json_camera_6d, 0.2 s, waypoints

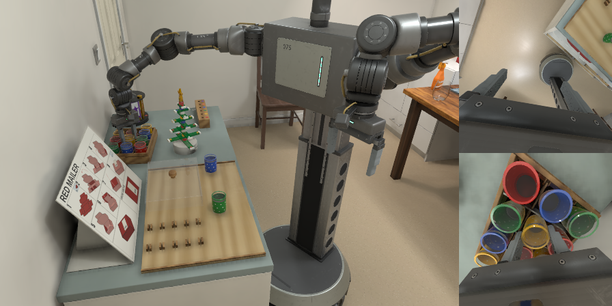R -452 -66 1516, 1 85 52, -67 40 -63, 49. L 294 14 821, 1 85 52, -55 -43 72, 110. Base. Camera 801, -1 -85 -52
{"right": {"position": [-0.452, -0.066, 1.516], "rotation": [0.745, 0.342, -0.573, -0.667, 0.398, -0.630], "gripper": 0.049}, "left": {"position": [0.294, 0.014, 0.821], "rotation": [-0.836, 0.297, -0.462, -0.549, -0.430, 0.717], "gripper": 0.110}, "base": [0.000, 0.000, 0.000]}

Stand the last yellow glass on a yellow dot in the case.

{"right": {"position": [-0.452, -0.061, 1.519], "rotation": [0.745, 0.345, -0.571, -0.667, 0.395, -0.631], "gripper": 0.058}, "left": {"position": [0.294, 0.015, 0.821], "rotation": [-0.832, 0.301, -0.467, -0.555, -0.427, 0.714], "gripper": 0.110}, "base": [0.000, 0.000, -0.001]}
